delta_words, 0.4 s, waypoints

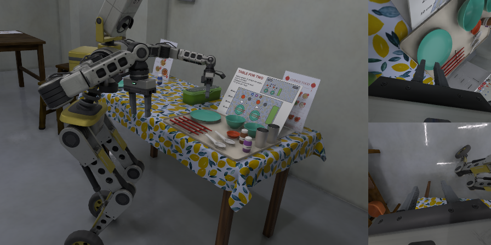R -119 399 1029, 8 100 -5, -80 10 59, 56. L 181 537 1731, -3 85 -53, -7 -53 -84, 22. Base. Camera 646, 3 38 92, 100 -9 0

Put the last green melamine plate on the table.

R right 0 tipaway 0 L down 26 tipaway 0 B500500500
